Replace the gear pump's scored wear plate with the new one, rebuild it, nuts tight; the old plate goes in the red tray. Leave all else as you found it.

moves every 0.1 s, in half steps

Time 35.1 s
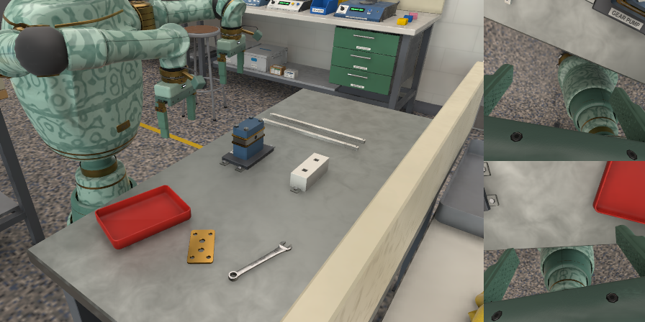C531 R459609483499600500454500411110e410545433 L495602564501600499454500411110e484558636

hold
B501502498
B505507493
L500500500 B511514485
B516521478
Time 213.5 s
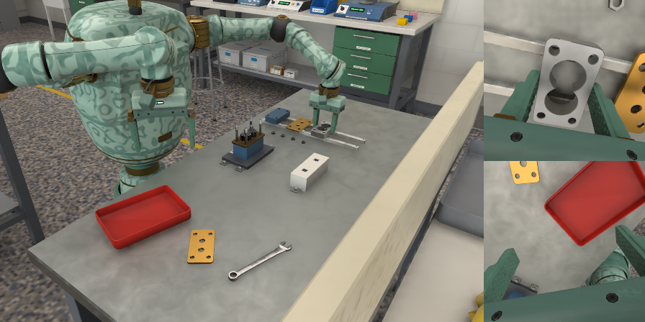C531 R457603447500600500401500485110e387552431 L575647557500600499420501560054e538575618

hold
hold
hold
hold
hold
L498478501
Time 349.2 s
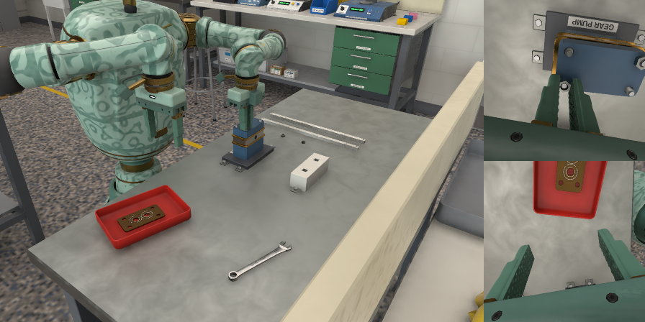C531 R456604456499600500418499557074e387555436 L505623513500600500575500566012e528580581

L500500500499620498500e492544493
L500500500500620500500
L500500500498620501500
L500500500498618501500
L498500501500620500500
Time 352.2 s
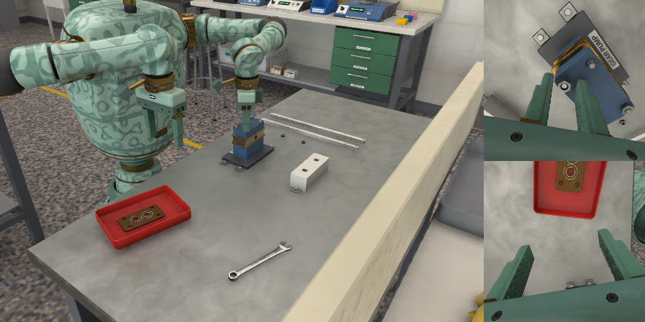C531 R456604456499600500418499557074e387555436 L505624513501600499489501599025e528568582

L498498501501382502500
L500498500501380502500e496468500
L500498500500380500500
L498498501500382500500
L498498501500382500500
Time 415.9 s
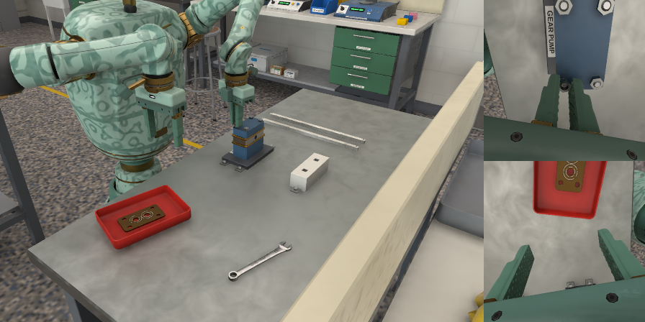C531 R456604456499600500418499557074e387555436 L498623518501600500556499417012e512530578

L498504501501614502500
L498502501501616502500
L498502501499616503500
L498502501499616503500
L498502501500616500500
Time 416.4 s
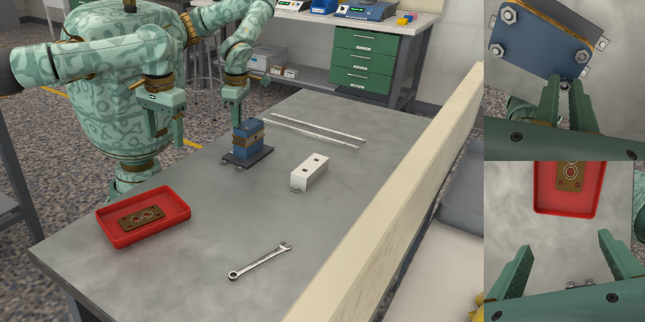C531 R456604456499600500418499557074e387555436 L498623518501600500455500411012e521542582

L498502501500616500500
L498502501501616502500
L498502501501616502500
L498502501500614500500
L498502501498614501500
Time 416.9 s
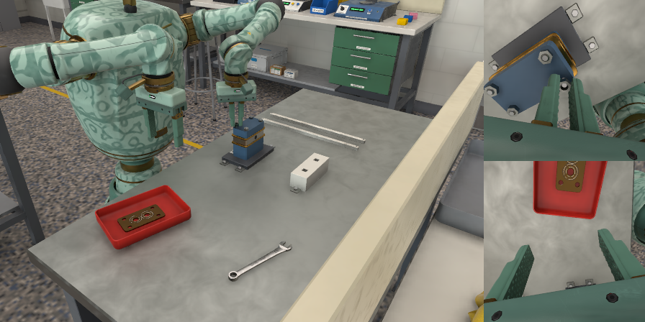C531 R456604456499600500418499557074e387555436 L498623518501600500400501497012e526554583

L498502501500616500500
L498502501500616500500
L498502501500616500500
L498502501500616500500
L498502501500616500500
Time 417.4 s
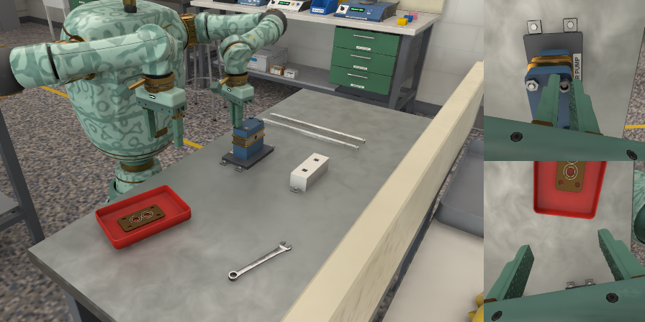C531 R456604456499600500418499557074e387555436 L498623518501600499449501586012e529565584

L500502500500614500500
L500500500500616500500
L500500500500616500500
L500500500500616500500
L498498501500614500500
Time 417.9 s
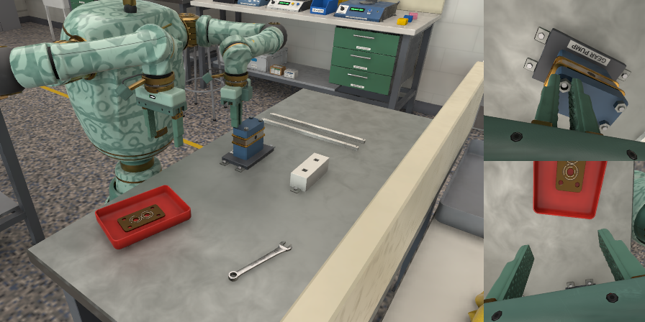C531 R456604456499600500418499557074e387555436 L498623518501600499551500586012e529575584

L498498501500614500500
L498496501500614500500e495546496
L498496501500614500500
L498494501498614501500
L498494501498614501500
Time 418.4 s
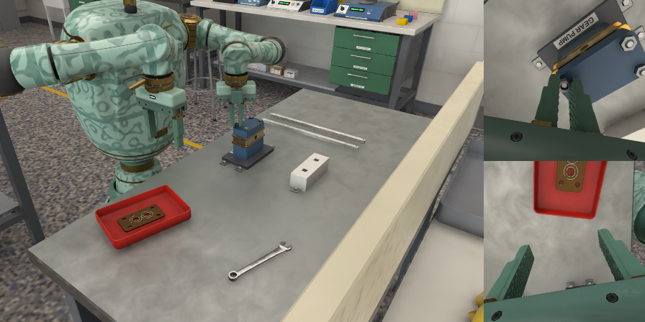C531 R456604456499600500418499557074e387555436 L498623518501600499600499497012e528586583

L498492501500614500500
L498492501500612500500e492518493
L498492501500612500500e492520493
L498492501500612500500e488526490
L498492501500580500500e492518493
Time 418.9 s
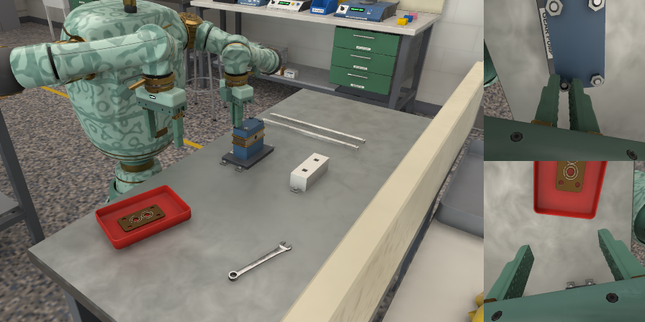C531 R456604455499600500418499557074e387555436 L498623518501600500546499411012e525595581

L498492501500534500500e495506496
L498492501500508500500e501498497
hold
L498492501500500500513
L498494501500498500500
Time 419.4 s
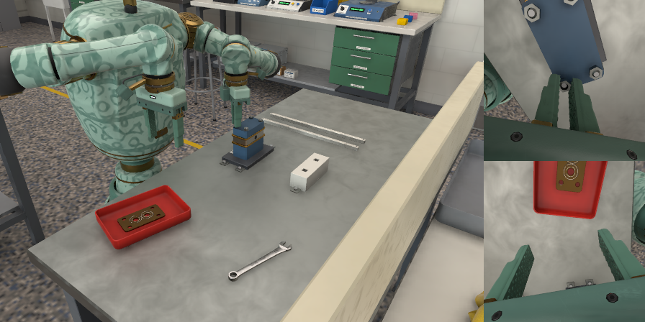C531 R456604456499600500418499557074e387555436 L498623518501600500531499405023e524596580

L498500501500494500500
L501504502500460500500
L501502502500416500500
L498500501500388500500
L498500501500382500500e511464508
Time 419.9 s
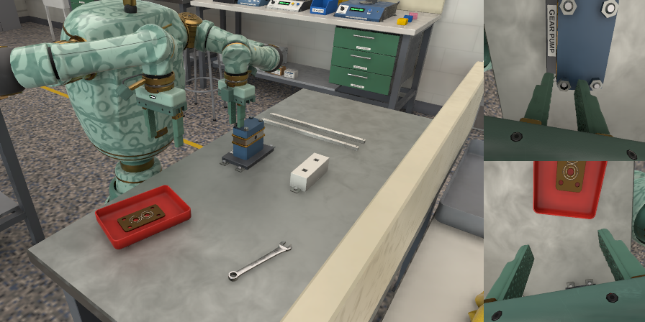C531 R456604456499600500418499557074e387555436 L498623518501600500576499434025e526590582

L500498500498380501500
L498498501498380501500
L498498501500382500500
L500498500500382500500e505460506
L500498500500382500500
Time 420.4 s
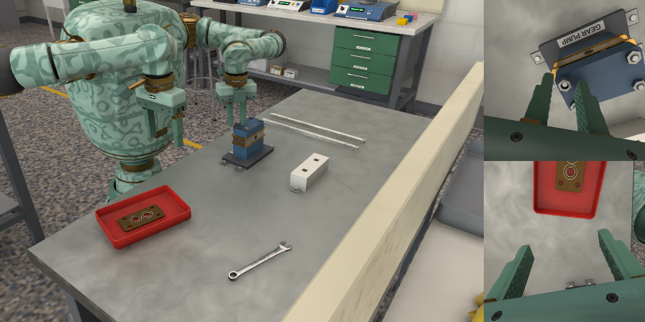C531 R456604456499600500418499557074e387555436 L498623518501600499592500539025e529579583

L498500501500380500500
L499500503500380500500
L499498503500380500500
L500498500500382500500
L500498500500382500500e497464499
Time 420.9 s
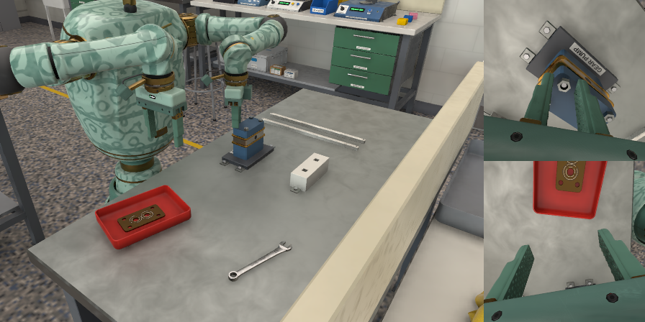C531 R456604456499600500418499557074e387555436 L498623518501600499505501600025e529567584

L498498501500380500500
L498498501500380500500
L498498501500382500500
L498498501500382500500
L500498500500380500500
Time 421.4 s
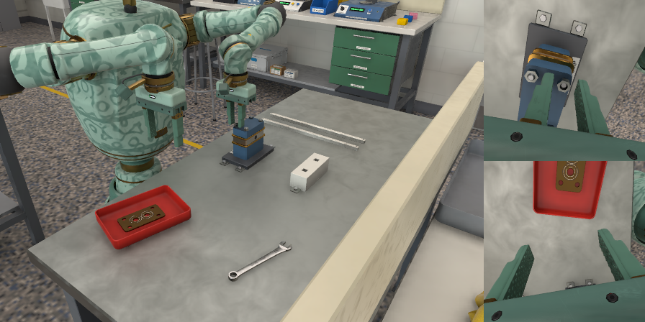C531 R456604456499600500418499557074e387555436 L498623518501600499412501548025e527556584

L500498500500380500500
L498498501500382500500
L498498501500382500500
L500498500500380500500
L499498503500380500500
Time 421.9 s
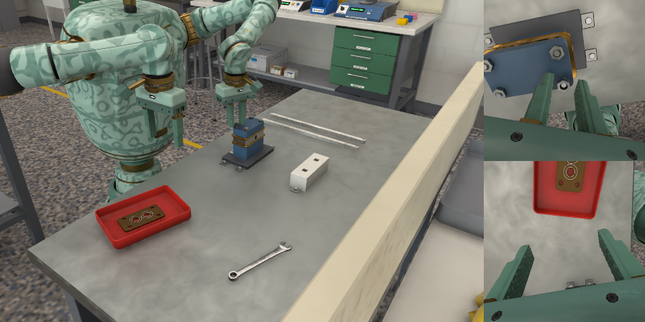C531 R456604456499600500418499557074e387555436 L498623518501600500419501442025e522544582

L499498503500382500500
L498500501500382500500
L500500500500380500500
L500498500499382498475
L500498500499418498500
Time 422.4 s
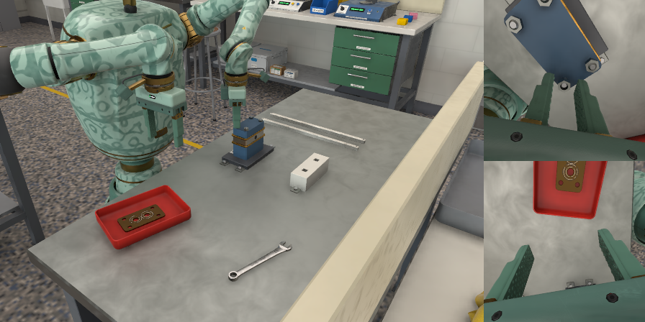C531 R456604456499600500418499557074e387555436 L498623518501600500516500401013e514532579

L498498501500464500500
hold
L498498501500502500500
L498498501500538500500
L498498501500584500500
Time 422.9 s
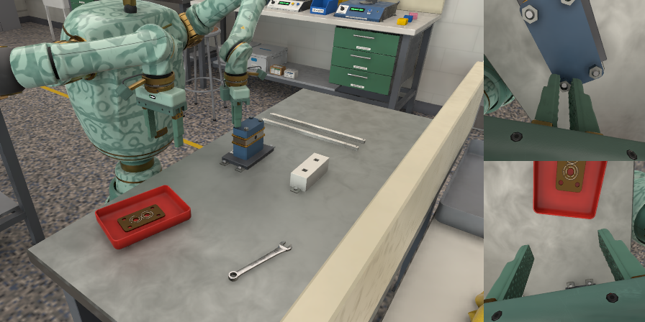C531 R456604456499600500418499557074e387555436 L498623518501600500522500402012e513531578

L498498501499612503500
L498498501499620503500
L498498501500620500500
L498498501500620500500
L498498501500620500500
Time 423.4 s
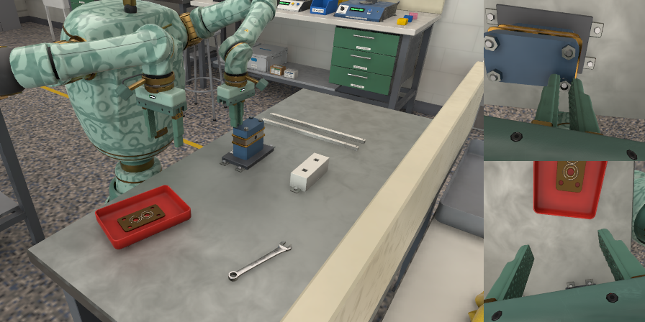C531 R456604456499600500418499557074e387555436 L498623518501600500423501436012e522544582

L498498501498618501500
L498498501501620502500
L498498501500620500500
L498498501500620500500
L498498501500620500500
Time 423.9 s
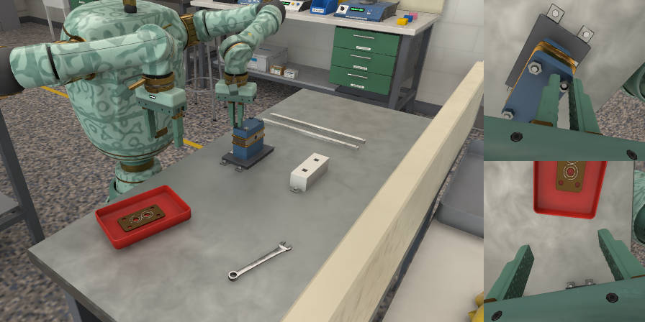C531 R456604456499600500418499557074e387555436 L498623518501600500409501541012e527556584

L498498501500620500500
L498498501500618500500
L500498500498618501500
L500498500498620501500
L500498500500620500500
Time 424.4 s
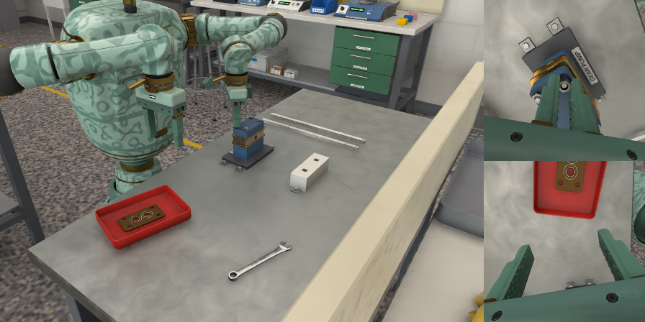C531 R456604456499600500418499557074e387555436 L498623518500600499497501600012e529568584

L500498500499620498500
L500498500499620498500
L500498500500620500500
L500498500500620500500
L500498500498620501500
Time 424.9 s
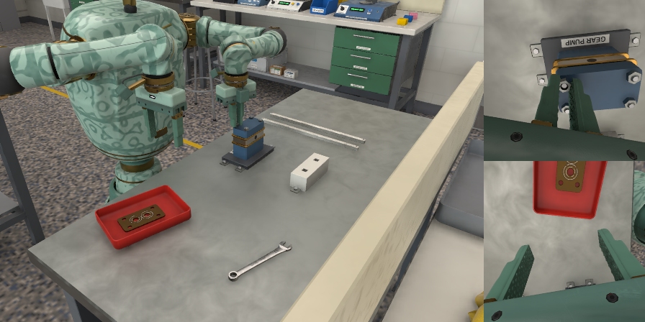C531 R455604456499600500418499557074e387555436 L498623518501600500589500546012e529579583

L500498500498618501500
L500498500500618500500e490548494
L500498500500620500500
L498498501500620500500
L498498501500620500500
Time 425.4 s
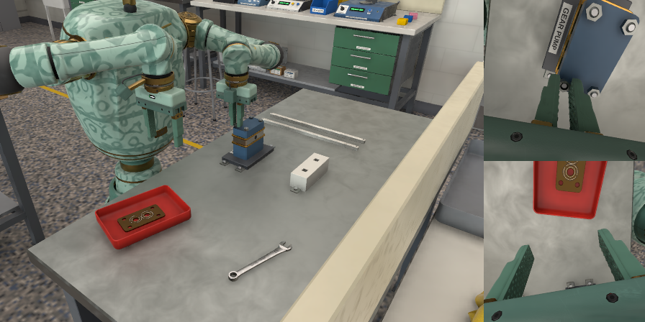C531 R455604456499600500418499557074e387555436 L498623518501600500580499440012e526590582

L498498501500618500500
L498498501498584501500
L498498501498536501500
L498498501500508500500
hold
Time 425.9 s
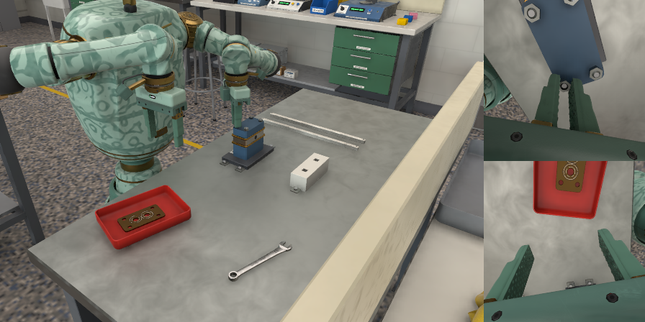C531 R456604456499600500418499557074e387555436 L498623518500600499532499405012e524596581

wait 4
L496498502
hold
hold
L496498502500498500513
L496498502500488500500
L498498501500448500500e505488502
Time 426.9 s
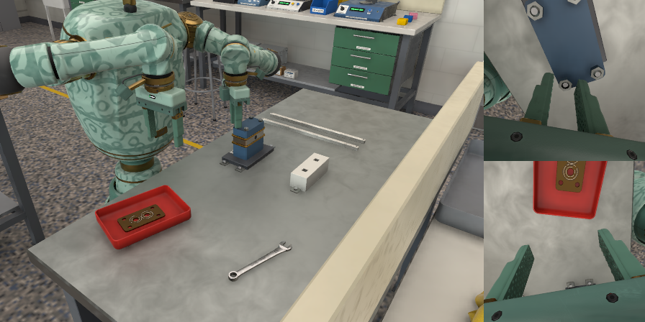C531 R455604456499600500418499557074e387555436 L498623519501600499535499406025e525595581

L500498500500406500500
L500498500500386500500
L500498500498380501500e512462510
L500498500498380501500
L498500501500380500500
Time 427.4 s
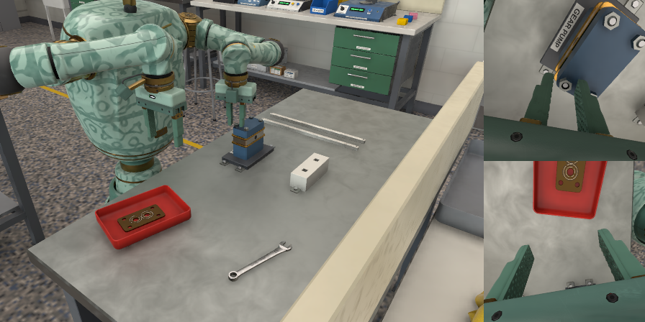C531 R456604456499600500418499557074e387555436 L498623518501600499598499480025e528586583

L498500501500382500500
L500498500500382500500e505462506
L501498502498380501500
L499498503500380500500
L498498501500382500500
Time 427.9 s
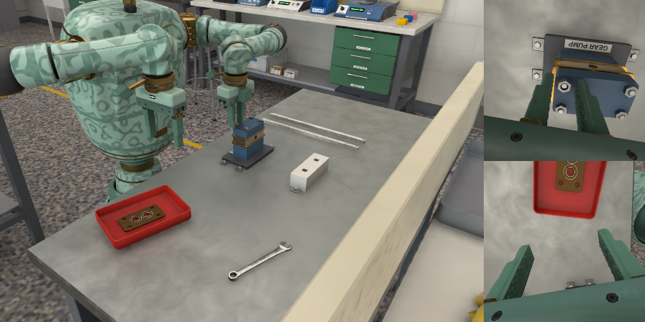C531 R456604456499600500418499557074e387555436 L498623518501600499560500580025e529574584

L497498499500382500500
L500498500500380500500
L501498502500380500500
L498498501500382500500
L498500501500382500500
